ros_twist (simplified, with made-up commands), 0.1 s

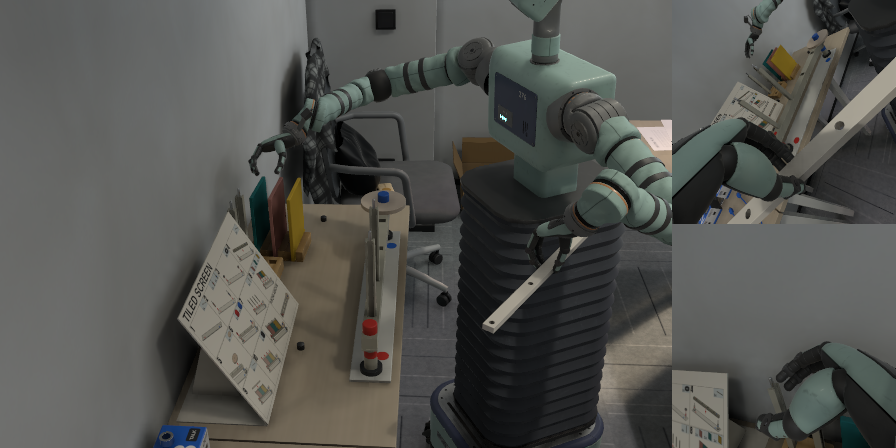R 655 -189 303, 40 75 -53, 88 -47 -1, 38, tips 13 14 105, 18 65 105, 3 65 105. L 300 498 333, 0 0 -100, -54 84 0, 17, tips 12 -27 106, 18 -56 105, 4 -57 107. Base. Camera 1081 1546 1146, -28 -82 -49, -94 35 -4

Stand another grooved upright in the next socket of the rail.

right_twist: {linear: {x: 0.116, y: -0.175, z: -0.082}, angular: {x: 0.00, y: 0.00, z: 0.00}}
right_gripper: {position: 0.039}
right_thumb: {thumb_x: 0.000, thumb_y: 0.000, thumb_z: 0.000}
right_index: {index_x: 0.000, index_y: 0.000, index_z: 0.000}
right_middle: {middle_x: 0.000, middle_y: 0.000, middle_z: 0.000}
left_twist: {linear: {x: 0.000, y: 0.000, z: 0.000}, angular: {x: 0.00, y: 0.00, z: 0.00}}
left_gripper: {position: 0.003}
left_thumb: {thumb_x: 0.000, thumb_y: 0.000, thumb_z: 0.000}
left_index: {index_x: 0.000, index_y: 0.000, index_z: 0.000}
left_middle: {middle_x: 0.000, middle_y: 0.000, middle_z: 0.000}
cmd_vel: {linear: {x: 0.000, y: 0.000}, angular: {z: 0.00}}
